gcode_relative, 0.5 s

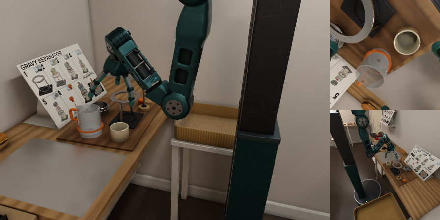R 390 -96 193, 24 -8 -97, -23 96 -13, 148, tips 0 -84 153, 73 42 153, -73 42 153. Base. Camera -45 772 589, 24 -87 -44, -96 -26 1

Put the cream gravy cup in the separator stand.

M100 (base) 32.9 -0.3 -0.9
